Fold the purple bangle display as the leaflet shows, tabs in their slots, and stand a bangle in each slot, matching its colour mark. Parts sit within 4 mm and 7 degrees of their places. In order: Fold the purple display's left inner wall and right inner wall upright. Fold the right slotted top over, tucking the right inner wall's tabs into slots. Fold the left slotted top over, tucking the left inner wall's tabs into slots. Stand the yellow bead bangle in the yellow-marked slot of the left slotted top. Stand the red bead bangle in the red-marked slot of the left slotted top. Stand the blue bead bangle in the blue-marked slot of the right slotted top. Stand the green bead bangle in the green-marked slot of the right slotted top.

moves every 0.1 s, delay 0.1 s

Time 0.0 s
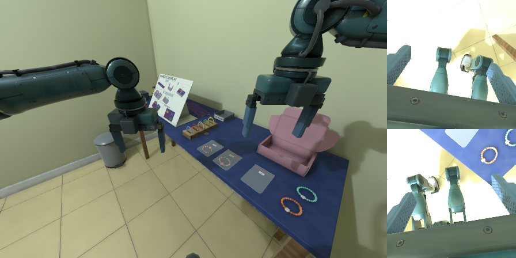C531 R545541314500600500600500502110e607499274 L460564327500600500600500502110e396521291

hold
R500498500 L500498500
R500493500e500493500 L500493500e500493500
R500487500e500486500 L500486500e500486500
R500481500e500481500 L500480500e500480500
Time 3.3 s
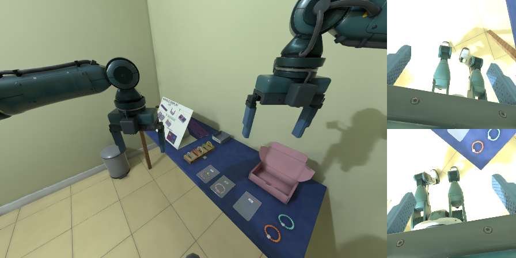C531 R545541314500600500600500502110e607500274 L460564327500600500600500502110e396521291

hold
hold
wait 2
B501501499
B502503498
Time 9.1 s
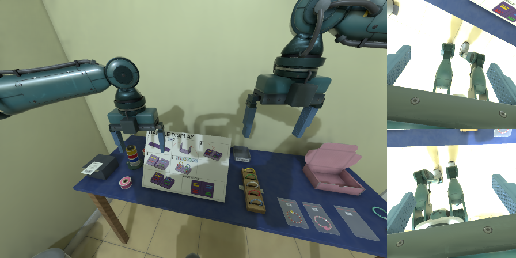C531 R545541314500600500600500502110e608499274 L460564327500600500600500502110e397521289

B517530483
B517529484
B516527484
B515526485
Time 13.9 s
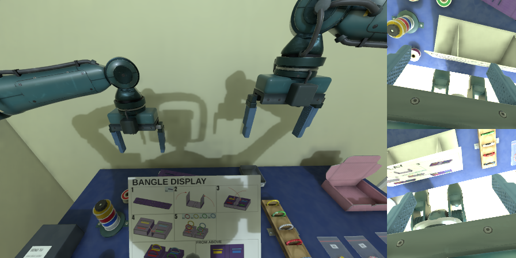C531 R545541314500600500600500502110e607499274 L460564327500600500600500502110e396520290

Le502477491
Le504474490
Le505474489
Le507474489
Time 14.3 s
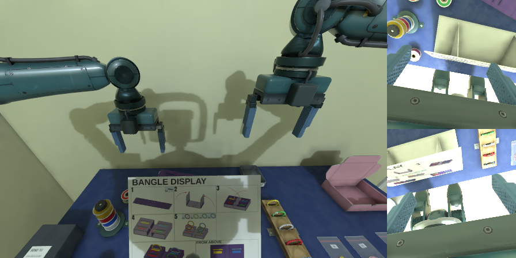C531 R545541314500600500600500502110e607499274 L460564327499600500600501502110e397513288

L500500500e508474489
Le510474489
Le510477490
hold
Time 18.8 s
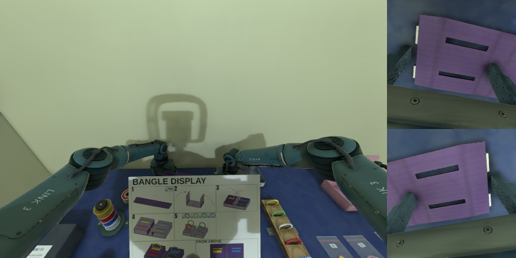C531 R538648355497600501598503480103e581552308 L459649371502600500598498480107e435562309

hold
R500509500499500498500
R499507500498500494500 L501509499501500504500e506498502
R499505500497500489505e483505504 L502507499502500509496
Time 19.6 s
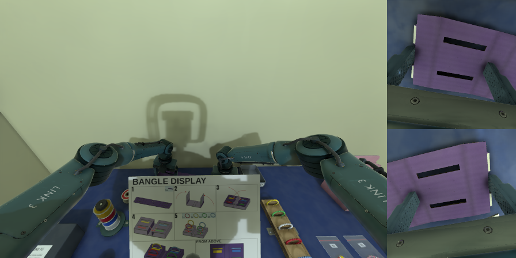C531 R538646355513599497597487480098e574552310 L460647371487599503597513481100e438559310

R493502502497499485500 L506503498503501515500
R493502502497499486500e469514501 L506504498502501514500e520508497
R493504502498499491500e479514500 L506506498501501510500
R494507502499499496507
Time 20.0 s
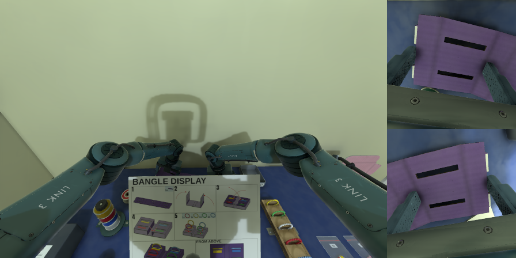C531 R538644355534594493592466481097e562554312 L460644371467594507592534482097e445559310

L504510498499501501507
hold
hold
hold
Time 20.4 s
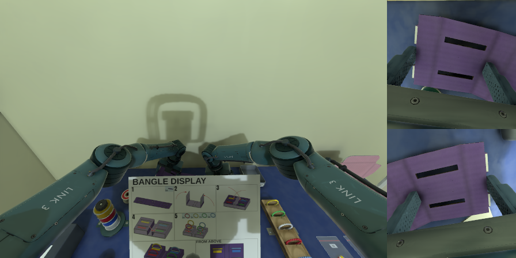C531 R538643355537593492591462481096e560555312 L460644371464593508591537482097e446560310

hold
R500511500501499507514 L500512499498500494513
R504513499503499514500 L497514500496500487500
R503515498503500518500 L499516500495500483500
R499516499503500518500 L501516499496500483500
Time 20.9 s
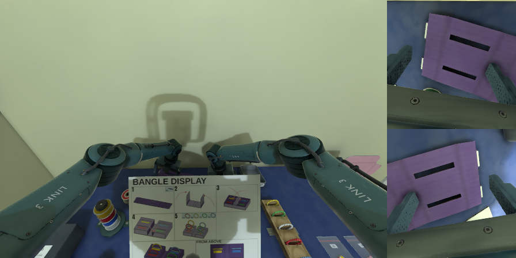C531 R540644354528596494594472481107e568553311 L459645371473596506594528482108e441559310

R498515499503500517500 L502515499497500483500
R497513499503500515500 L502514499497500485500
R497511499502500510500 L502511499498500490500
R497508499501500504461 L502508499499500496461
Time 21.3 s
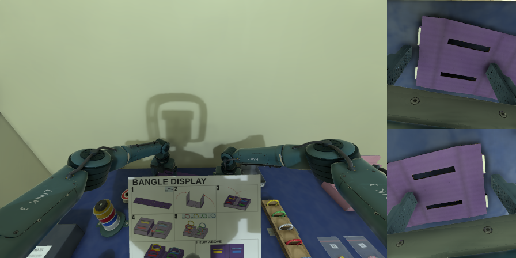C531 R540648354500600500598500480109e583555306 L458649371500600500598500481109e432564307

L502506499499500499500
R500505499499500499500
hold
hold
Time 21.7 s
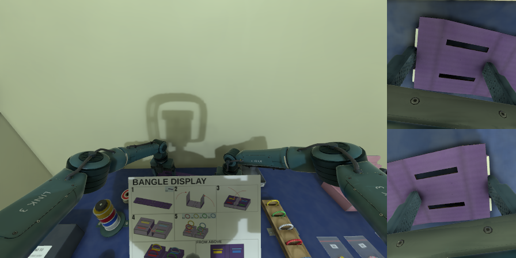C531 R539648354497600501598503479091e584555306 L459649371502600500598498481093e433564307

hold
hold
hold
hold
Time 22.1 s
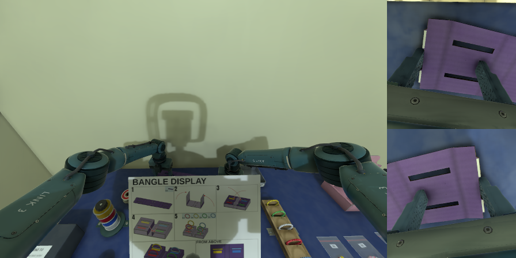C531 R541648354498600501598502479074e585555306 L456649371501600500598499481075e432564307

R493505500499499499507
L510506498499500499505
hold
R494506500500499501500
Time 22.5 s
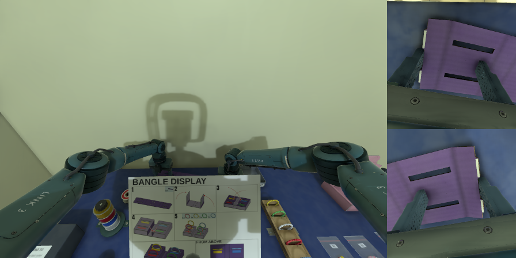C531 R541648354499600501598501479073e584555306 L456649371502600500598498481074e432564307

hold
R494506499 L510506498500501500500
R498505498499499499500 L506505498
R502504498499499498505 L502505499500501501504
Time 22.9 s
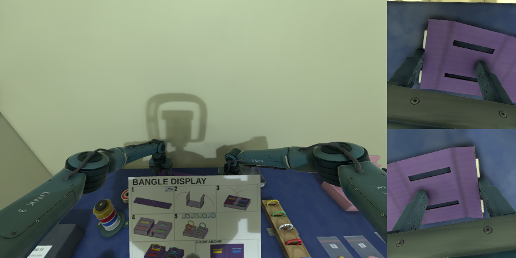C531 R541648354499600501598502479073e585555306 L456649371501600500598499482074e432564307

R503507498 L501508499500501502500
R502509498499499497505 L502510499500500504504
R500509498498499493500 L504510499501500507500
R499507499497499489490 L504508498501500510490
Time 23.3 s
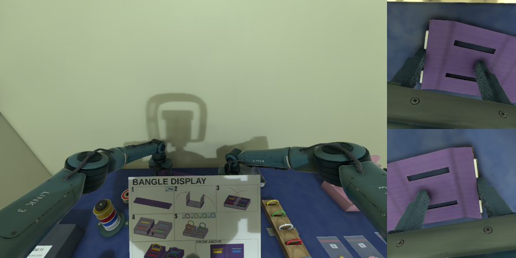C531 R542648354499600501598501479068e585555306 L456649372500600500598500481070e432564308

R498506499496500487492 L505507498502500512500
R496506500496500487490 L508507498502501512488
R496506500497499487500 L509508497502501512500
R495506500497499487483 L512509497501500511488
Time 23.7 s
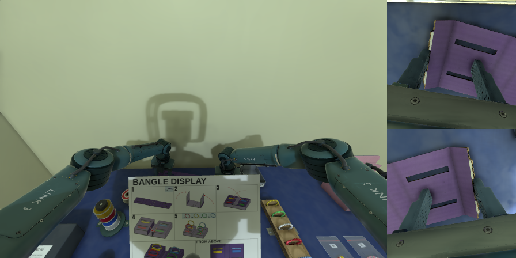C531 R541647354514599497597486479059e577554309 L455648372485599504597516482054e435562309

R495508500497500489500 L512509496500500509500
R497508500497500491486 L512512496500501507486
R496508500498500494500 L513512496500501504500
R499509500498500495485 L510512496500501502486
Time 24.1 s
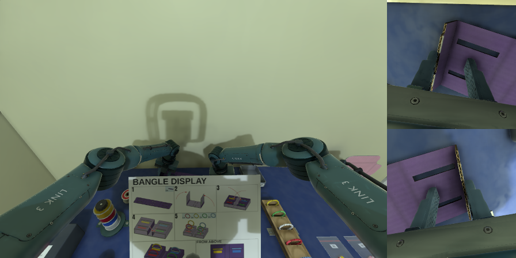C531 R539647354529596495594471480035e567555311 L457647372469595506593532483034e443562309

R499510499499500500500 L509512496499501498500
R502511499500500504491 L507513497498501494491
R503511499501500508500 L506513497497500489500e491502500
R504511498501500510500 L504512498496500487500
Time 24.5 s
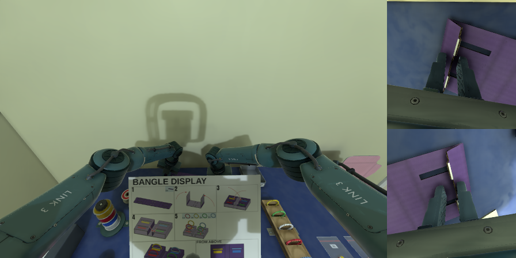C531 R537647355526596495594473480015e567556311 L459648371471596506594529482014e443563309

R504510498501500509500 L504512498497500489500
R504510498500500506500 L503511498498500492500
R504509498499500503500 L503511498499500495500
hold
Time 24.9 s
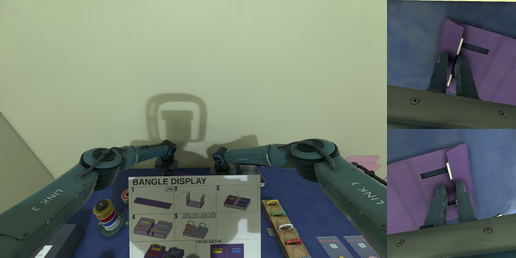C531 R538648355514599498597486480014e574555309 L459649371484599503597516482012e439562309

hold
R502509499 L502510498499501499500
R500507499499500498540 L501508498499501500540
R501501499498501496540 L499502498499501503540
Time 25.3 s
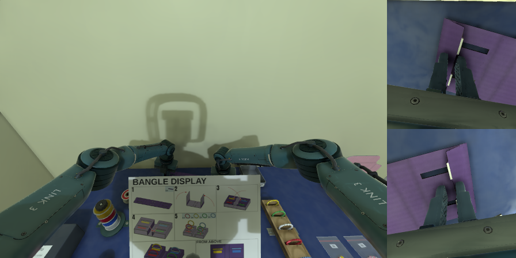C531 R537648355514599498597486480014e574555309 L459649371485599504597515481013e438562309

R503494498498501495540 L497495498500500505540
R503494494500500501539 L499495494499500499540
R505494490502500508500 L500494491498500491540
R505497491503500512500 L499496493498500488540
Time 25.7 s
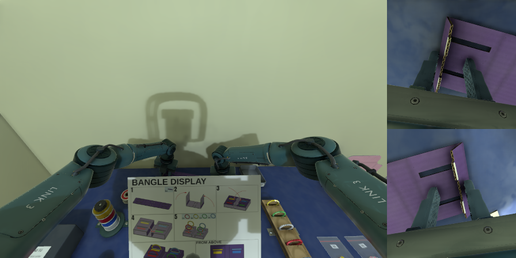C531 R539645352515599497597485480046e578552308 L458647369485599502597515481046e432559308

R505501496502500512500 L497498498498500490540
R503504499502500511500 L498501500498500493540
R501506500502500510500 L502502500499500496540
R499505500501500508500 L506502499500500499533
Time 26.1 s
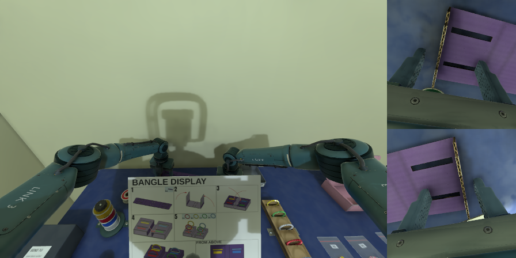C531 R540646351498600500598502479062e588553304 L458646368498600500598502480082e428560307

R498504500501500505500 L508502499
L509503498
R500502500500500501500 L509503498500500502500
L509505498
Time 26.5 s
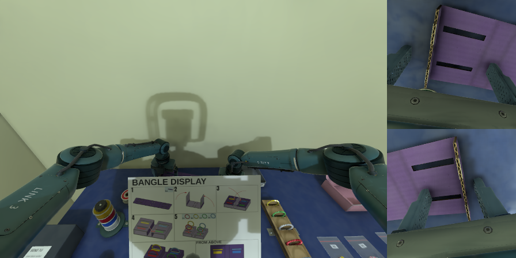C531 R540647351492600502598508479062e589554303 L461647367498600500598502480110e429560307

L508507498501500502500
R500500500 L505509499
L502510499
L500510499
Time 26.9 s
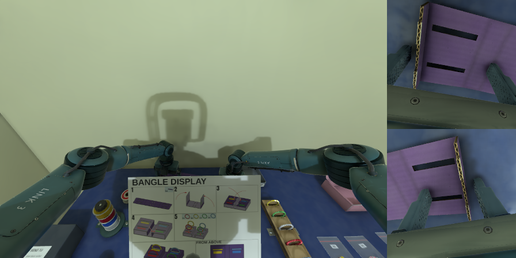C531 R540647351491600502597509479062e589555304 L464649367496600501598504480109e432562308

L500510499
hold
hold
hold
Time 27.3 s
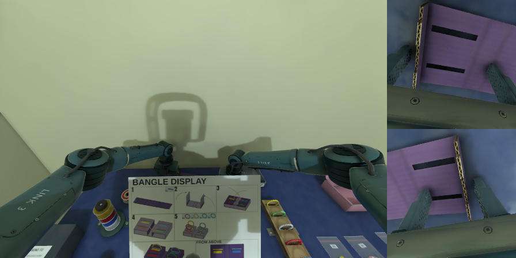C531 R540647351491600502597509479062e589555304 L464649367498600501598502480109e432562308

hold
R499502501
hold
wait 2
R494503503500501499500
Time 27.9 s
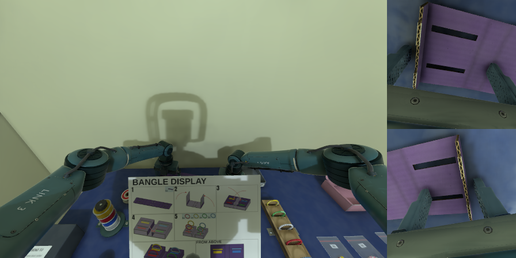C531 R539647351491600502597509480062e589555304 L464649367498600501598502480109e432562308

R487503504500502499500
R489496503
R492487502500500500500e497489503
R491482503500500499500 Le507501501
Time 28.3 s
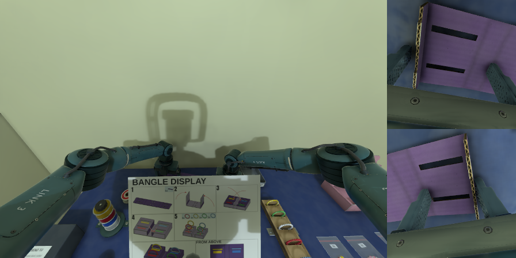C531 R537645352494600502597507478063e586553306 L464649367498600501598502480109e432562308

R489482503499500499500
R486482504499500499500
R484483505
R481485505
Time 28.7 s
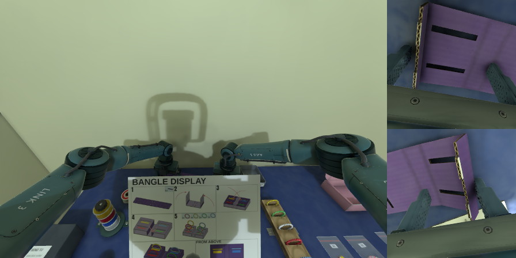C531 R533638353497600500597503477063e583549307 L464649367498600501598502480109e432561308

R479488506501500503507
R476492506501500505500
R475496507501500506518
R474501507501500506500
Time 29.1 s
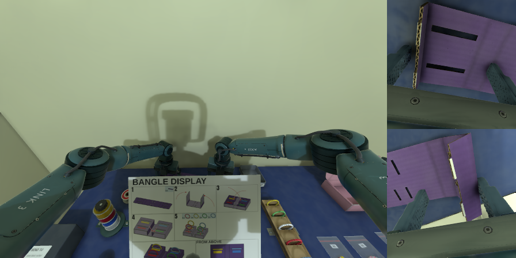C531 R526633354494600501597506477076e580548308 L464649367498600501598502480109e432561308

R474507506501500505511
R477514506
R482519505
R491524503
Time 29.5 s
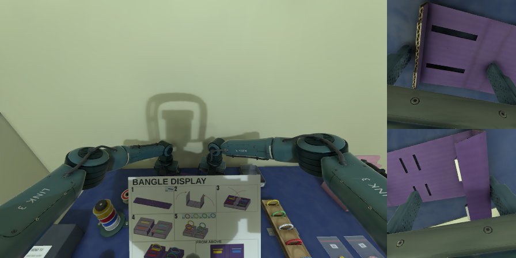C531 R516638357489599502597511477092e572553310 L464649367498600501598502480109e432561308

R499528501500499499500
R502526500
R499521500501500501500
R495510501501500505500
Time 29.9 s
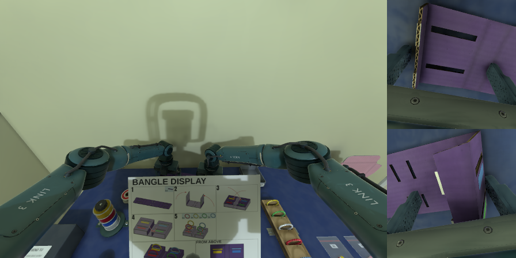C531 R516646357492600502597509478093e569558310 L464649368498600501598502480109e432561308

R491501502502500508500
R489493503502500510500
R488491502502500510500
R486491502
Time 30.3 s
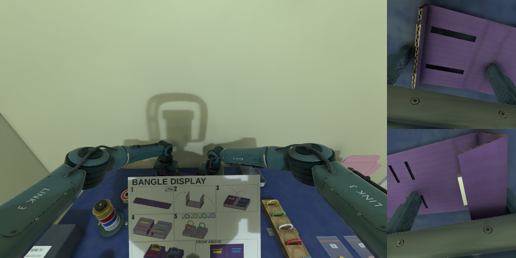C531 R515645357484599503596517478094e573558309 L463649368497600501598503481109e432561308

R484492503
R481492504
R480493504
R480492504501500503500
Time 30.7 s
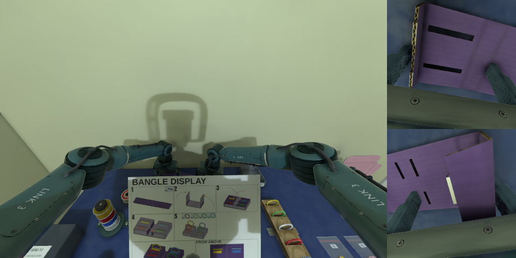C531 R513642358483599503596517478095e571557309 L462649368497600502598504481108e432561308

R481493504501500502500
R485495503500500501500
R492496502500500500471
R499493500499500499500
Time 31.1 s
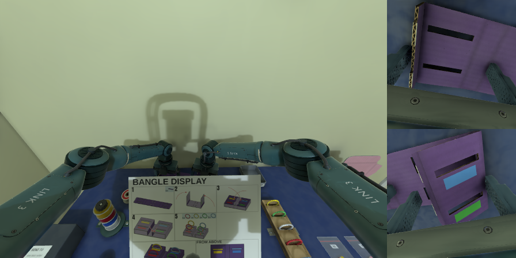C531 R508639358486599503596515478092e567555310 L463649368497600502598503481109e432561308

R503492500499500497500
R500501501499500495500
R495510502499500495500
R494510502499500497500
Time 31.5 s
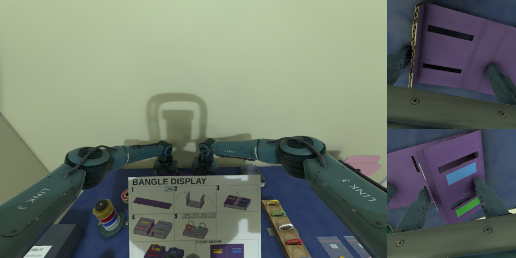C531 R508638358491600502597509478064e565554311 L463649368497600502598503481109e432561308

hold
R500502501500500500500
hold
hold
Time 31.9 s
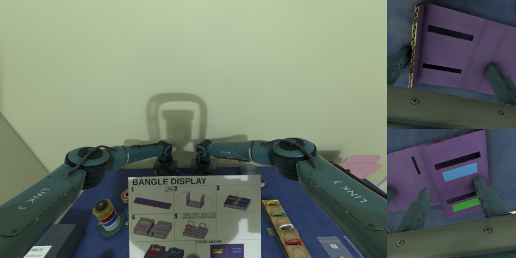C531 R507639359493600502597507478064e561556311 L463649368497600502598503481109e432561308

R500503500500499499500
R499504499
R499504499499499499500
hold
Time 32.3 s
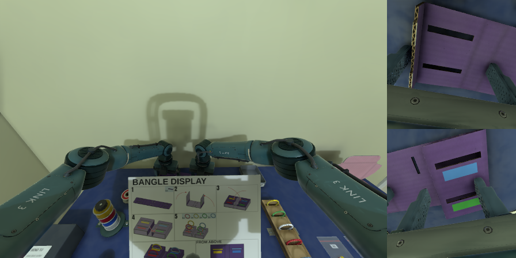C531 R507640358495600502597505478064e561555311 L463649368497600502598503481109e432561308

hold
hold
R499504501
R499506501
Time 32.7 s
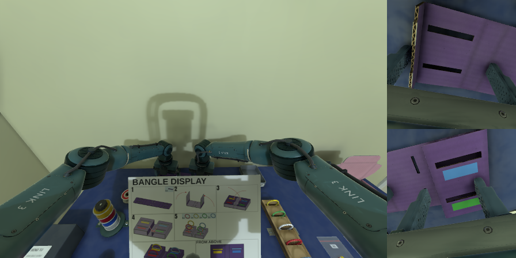C531 R507640358495600501598505479064e560556311 L463649368497600502598503481109e432561308

R499506501
R498504501
R497504501
R497504501
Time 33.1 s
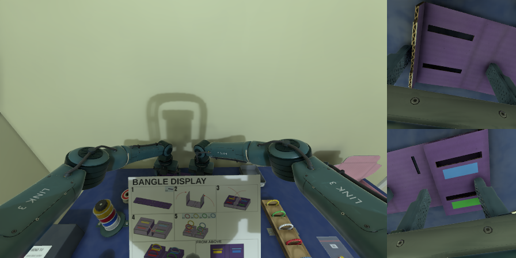C531 R506641358496600501598504479064e559556311 L463649368497600502598503481109e432561308

R497504501
R497503501
R497503501
R497503501
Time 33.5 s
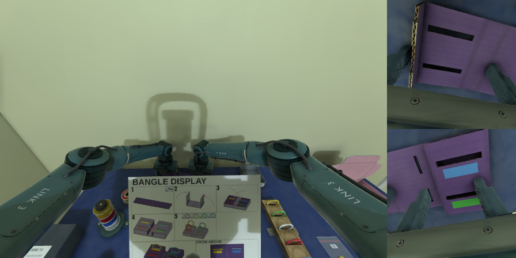C531 R506641359496600501598504479065e558557311 L463649368497600502598503481109e432561308

R497505501
R497506501
hold
hold
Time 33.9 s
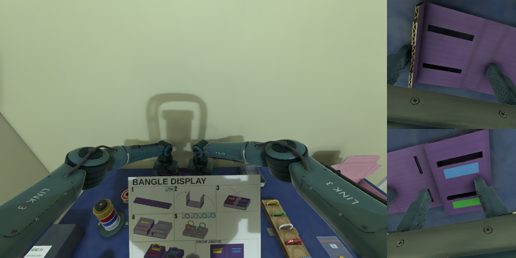C531 R505641359497600501598504479065e557557311 L463649368497600502598503481109e432561308

R498501501
R497497501
R498496501
hold
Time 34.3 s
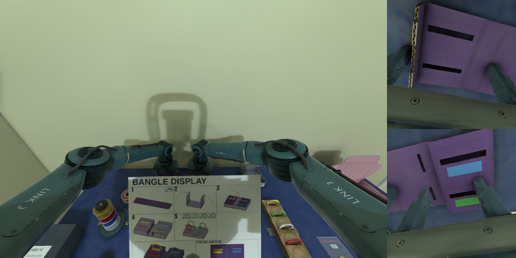C531 R505640358495600501598505479064e557556311 L464649368498600501598503481109e432561308

hold
hold
R512498498500501497540
R524496495499501495540e515488501
